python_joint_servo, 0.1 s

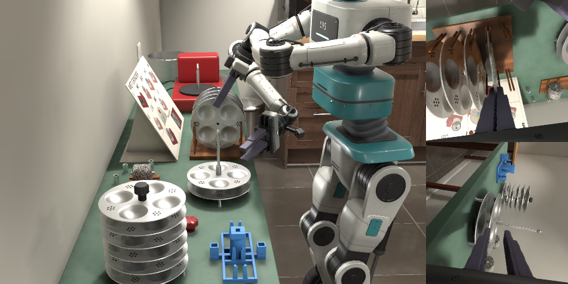R joints 68 15 -132 111 -43 -72 -150, 411 95 881, 72 67 -17, 12 12 98, 27. L joints 85 -1 -88 98 -125 91 -94, 455 -110 980, 49 -10 -87, 21 98 1, 2. Torso joints 397. Base. Camera 752 1470 1495, -16 -91 -38, -98 18 -2
right.servo_j([1.183, 0.255, -2.310, 1.932, -0.745, -1.255, -2.625])
right.gripper.move(0.027)
left.servo_j([1.477, -0.023, -1.543, 1.715, -2.184, 1.594, -1.635])
left.gripper.move(0.002)
torso.move(0.397)
base.move(0.000, 0.000, 0.000)

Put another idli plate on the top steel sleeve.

left.servo_j([1.487, -0.025, -1.534, 1.719, -2.173, 1.604, -1.636])
left.gripper.move(0.000)
